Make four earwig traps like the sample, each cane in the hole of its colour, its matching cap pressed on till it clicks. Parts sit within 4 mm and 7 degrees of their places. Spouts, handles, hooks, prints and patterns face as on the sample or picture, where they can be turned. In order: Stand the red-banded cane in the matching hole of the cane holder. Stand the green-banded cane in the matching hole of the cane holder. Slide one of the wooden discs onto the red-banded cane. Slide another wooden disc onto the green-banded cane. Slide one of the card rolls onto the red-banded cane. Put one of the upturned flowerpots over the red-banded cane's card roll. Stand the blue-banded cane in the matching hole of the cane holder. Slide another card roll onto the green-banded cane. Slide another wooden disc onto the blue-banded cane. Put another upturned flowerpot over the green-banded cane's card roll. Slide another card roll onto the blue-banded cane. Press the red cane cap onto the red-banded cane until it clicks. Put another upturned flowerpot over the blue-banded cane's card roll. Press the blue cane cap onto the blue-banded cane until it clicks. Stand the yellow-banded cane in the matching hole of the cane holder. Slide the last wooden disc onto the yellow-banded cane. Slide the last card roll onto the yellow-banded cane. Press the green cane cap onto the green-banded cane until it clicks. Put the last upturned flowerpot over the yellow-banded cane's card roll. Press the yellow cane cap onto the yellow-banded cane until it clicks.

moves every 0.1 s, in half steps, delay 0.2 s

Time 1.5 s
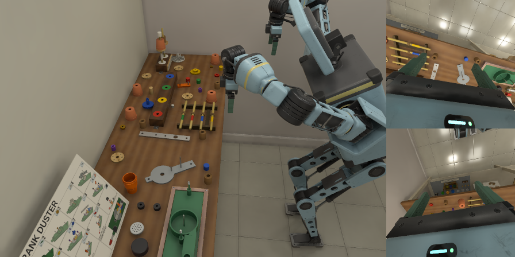C540 R595685618500600500493500400110e655639667 L535695520500600499494499400110e581656459

hold
R500496500 L500494500e495508498
R502484499e507482495 L500482500e486516497
R502468499e511464494 L500466500501500502500e482516498
R502454499501500502500e512452491 L501452497e484506504
R502442499e511448490 L501442497e486496509
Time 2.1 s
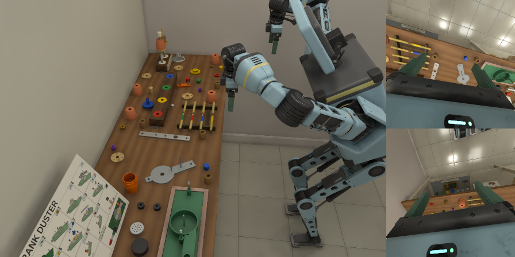C540 R596680618499600500493500400110e656635667 L535690520500600500493500400110e579658459

R502448499e510450492 L500448500e492488512
R500456500e507452495 L501456502498500501500e495480510
R501458502e507452495 L500456500e499478509
R500458500e509452495 L500456500501500502500e499476509
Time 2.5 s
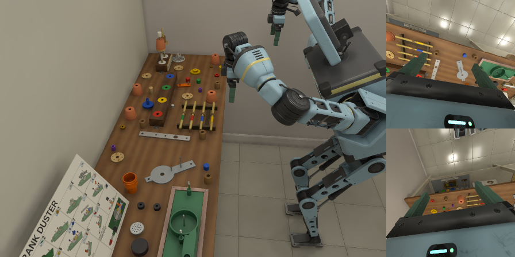C540 R596671618499600500493500400110e658625665 L535680520499600500493499400110e577655461

R500460500501500502500e509452495 L502460499e501478508
R500460500e509450495 L502460499e503476509
R500460500e507448495 L500460500e507468512
R498462501e504448494 L498464501e510464511
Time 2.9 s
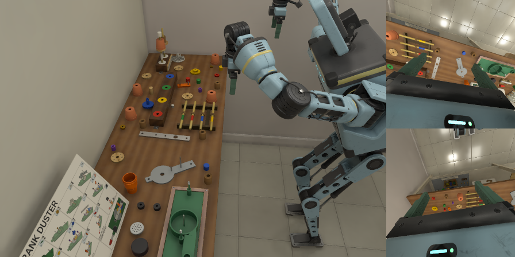C540 R596661618498600501493500400110e660614663 L536670520499600500493500400110e577650463

R498472501499500498500e502450495 L497476499499500498500e512466508
R496488500499500496500e497462497 L496494500499500496500e509478507
R496502500 L496506501
L496510501
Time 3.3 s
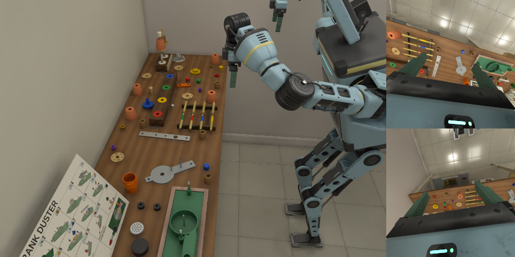C540 R596655618499600500493500400110e660604662 L535665520500600500493500400110e580643465

hold
hold
R502496499
hold
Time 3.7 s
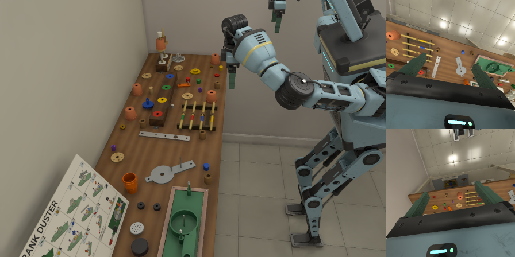C540 R595656618500600500493500400110e659604662 L535666520500600499493499400110e580644465

R499498503500502500500
R500498506498506501500
R502500512497508503500
R502500518495512504500
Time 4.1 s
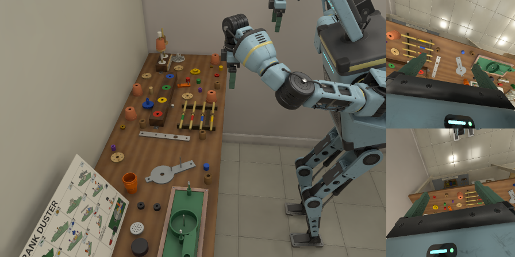C540 R595656619500600499492499400110e660604663 L535666520500600499493499400110e580644465

R502502523495516504500e521510511
R503502526492518503500e526510512
R504504528491520503500e530516517
R505504532489524506500e532522522
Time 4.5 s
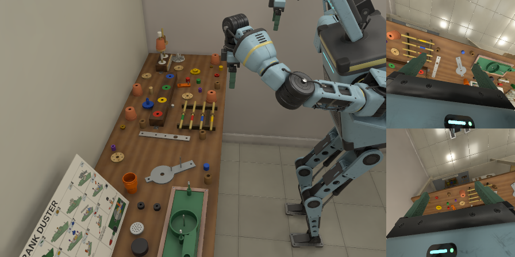C540 R596657623497600496481495402110e664606666 L535666520500600499493499400110e580644465

R506508534489526504500e532526524
R507510536487528505500e535530525
R507516536484530504500e536536527
R506518534482532504500e536540527
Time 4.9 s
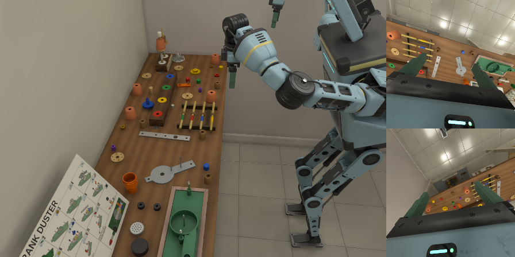C540 R597658631492599488463485408110e671612671 L535666520500600499493499400110e580644465

R505522532482532502500e534546528
R506526528479530501500e530550529
R505530524477530500500
R502534518474530499500
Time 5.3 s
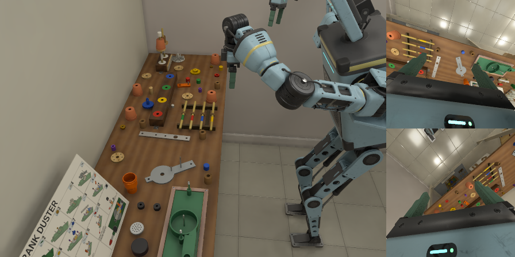C540 R598664638484595474441470425110e678622677 L535666520500600499493499400110e579644465

R499538509473528497500e515564529
R496540501473526497500e508568527
R493540492473524495500e501568525
R489540483474522493500e492568524
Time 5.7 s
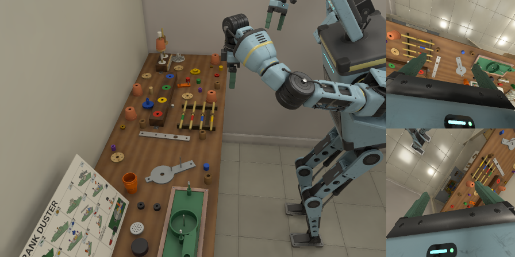C540 R598672640479589459427458446110e682636683 L535666520500600499493499400110e580644465

R488540473473518491500e482566521
R487540464472516489500e477566519
R484538457474512488500e469562516
R483536449476510487500e462556512
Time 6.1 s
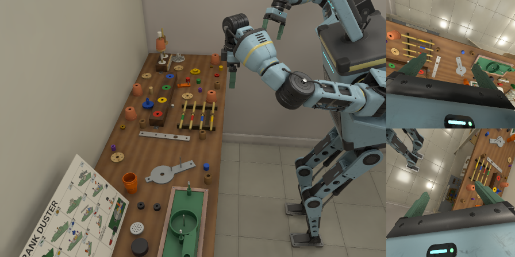C540 R596679635479582446419455464110e679650688 L535666520500600499493499400110e580644465

R485532442479508484500e455552510
R487526436482504485500e450542508
R488526432484502485500
R491522431487500483500
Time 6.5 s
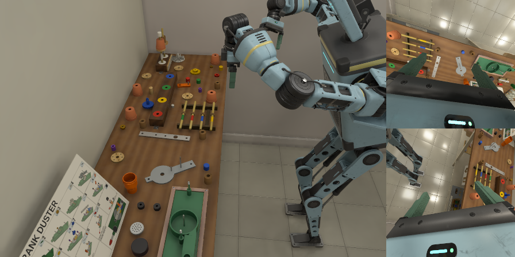C540 R592686623484574435412459475110e670661690 L535666520500600499493499400110e580644465

R495520429491500482500e438526499
R498518430494498483500e438510495
R501516434496498484500e442500492
R505518438498498484500e443496489
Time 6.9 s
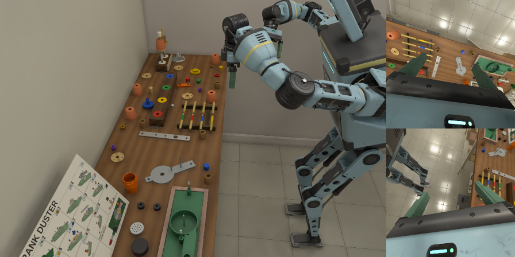C540 R591691607493570429408469478110e657666690 L535666520500600499493499400110e580644465

R508516442503498484500e448494492
R510514447505498485500e449486489
R512516453506498487500e452484486
R513516459508498488500e457484488
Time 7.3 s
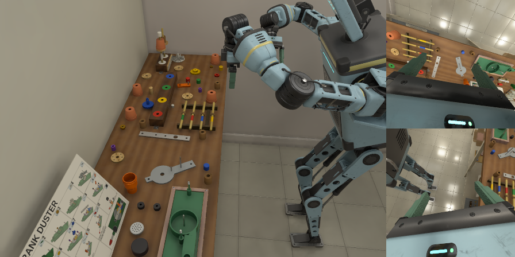C540 R593694595503571430405480476110e645665687 L535666520500600499493499400110e580644465

R513516465509498490500e461480487
R511516472509500490500e464474483
R511514477509500490500e469474486
R512514481510500492500e474478488
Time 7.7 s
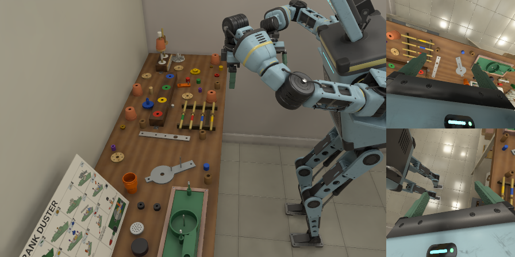C540 R595698587510575434404490474110e636660684 L535666520500600499493499400110e580644465

R510514486511502494500e479478489
R507512489509502495500e484476491
R507510491507502495500e486484492
R506508493508502497500e489484493
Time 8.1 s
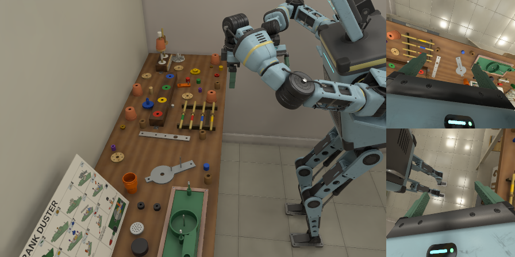C540 R597701583513579440403497474110e631655682 L535666520500600499493499400110e580644465

R505506496506500498500e492486495
R504504499504500499500
hold
hold
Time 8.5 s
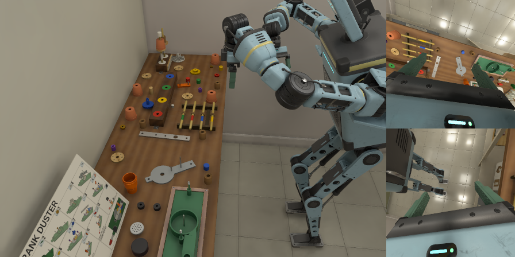C540 R598702582514581443403500475110e629653680 L535666520500600499493499400110e580644465

hold
B502500500
B509501499
B518503498
B528505498
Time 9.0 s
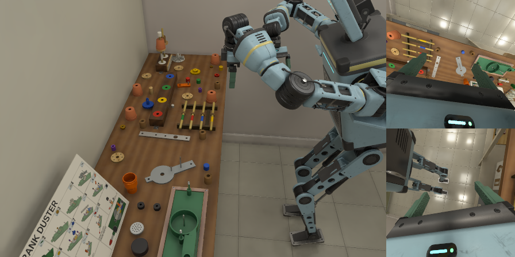C540 R598702583514581443403499475110e628653680 L534665520500600499493499400110e578644465

B537506498
R495502498 B546507497
B553509496
B558510495
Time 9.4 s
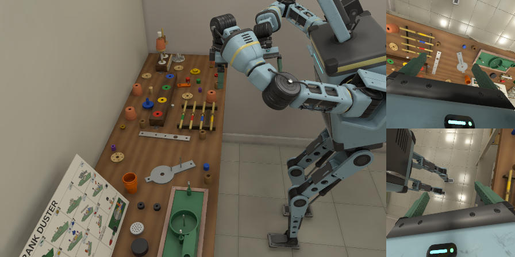C540 R583702581514581443403499476110e614653679 L519666519500600499492499400110e563644465

B563510495
B566510494
B568511494
B569511494
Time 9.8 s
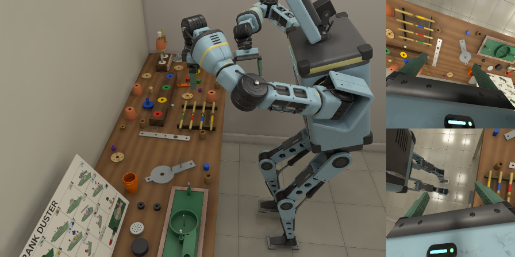C540 R553702580513581443402500478110e589653678 L488666519500600499491499400110e535644464

B569511495
B566510495
B562510495
B557509496
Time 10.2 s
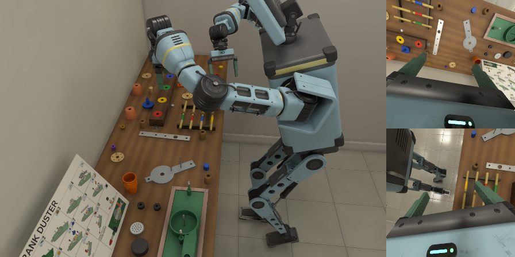C540 R527702579512581442402500479110e562653676 L461666519500600499489499401110e504644463

B551508496
B544507496
B536506497
B527505498
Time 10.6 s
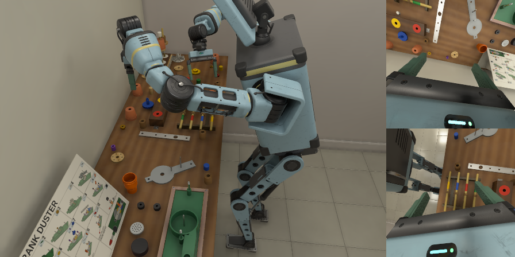C540 R503702579511581442402500480110e541653676 L436666520500600499488499401110e480644463

B518503499
R504498500500500500500 B508501499
hold
hold
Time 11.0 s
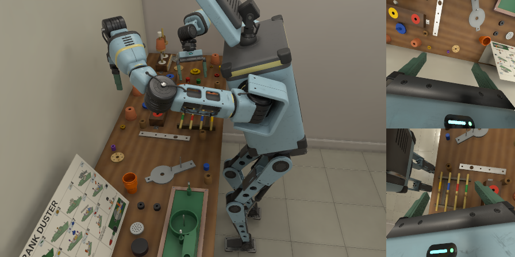C540 R496702579511581442402500481110e533653675 L429666520500600499488499401110e471644463

hold
hold
hold
hold
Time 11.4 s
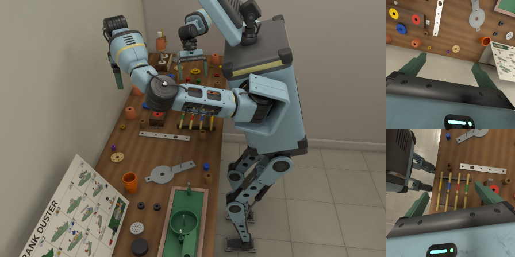C540 R497702579511581442402500481110e533653675 L430666520500600499488499401110e471644464

hold
R500512496500500500460 L499510498500500500471
R498528490500502500460 L496526495501500502500e501504485
R498550484496508500460 L490546489500500506500e506502466
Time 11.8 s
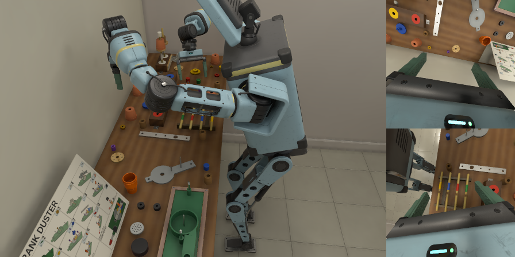C540 R497703579511581442402500481103e533653675 L430666520500600499487499401108e471644463

R497566480493514498460 L486560486502500510500e507504457
R498588477491520499460 L483582483504500516500e505526449
R495602474489524500473 L480596482503500520500e505542445
R492606477487524500500 L476600481504500522500
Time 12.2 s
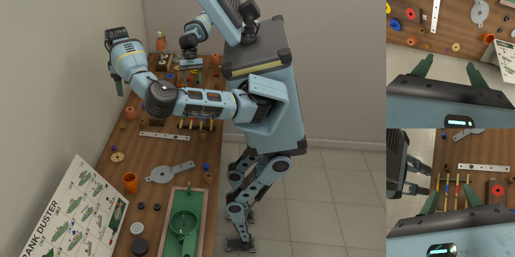C540 R496720574505577437400500492039e530658675 L426682517491600501488500401081e472647455

R491606482487524500500 L476604481502500523500
R493594488490522502500 L475600484503500525500
R497578491492518501500e488538492 L475602484505500524500
R498554494494512502500 L475602484504500522500
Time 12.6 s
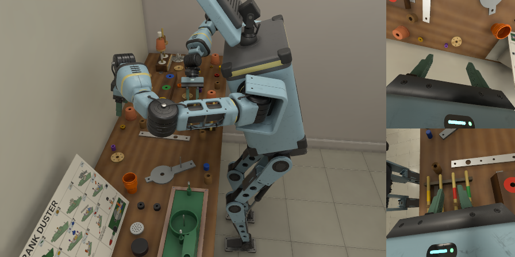C540 R495739571495572431400500507033e527669673 L422702514476597502488499401081e473658445

R497534499 L473602484504500522500
R498518501500502500500 L472602487503500525500
L474602486503500525500
L472600487504500522500
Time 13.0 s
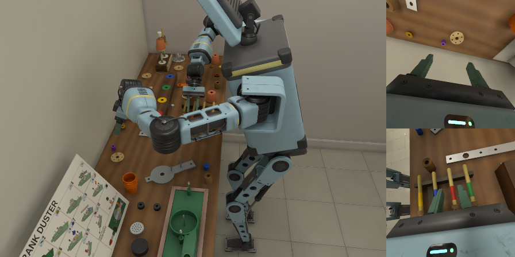C540 R495748570491571430401500513033e526674672 L415726510458590505488500401081e476670439

L472596489504500522500
L476582492502500518500
L483568494501500515500e505534502
L489546498
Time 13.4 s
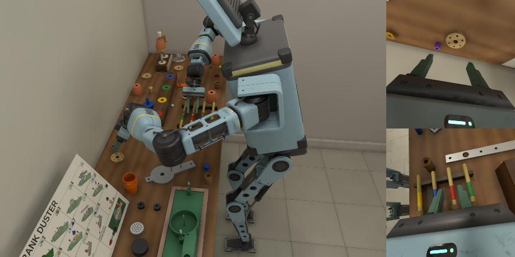C540 R495747570491571430401500513033e526674672 L410744508446584507488500401081e478682438

L493532498
hold
R500500500 L499504498
L500500500
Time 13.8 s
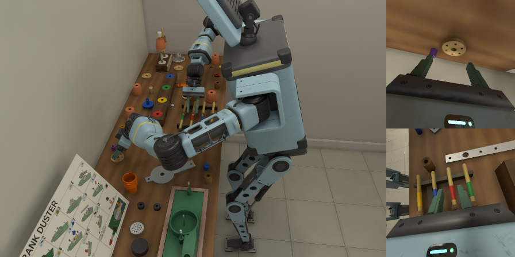C540 R495747570491571430401500513033e526674672 L408751508443582507488500401081e478686439

hold
R500502500
R500510500
R498520501
R498534501e500528496
R500542500e500534494
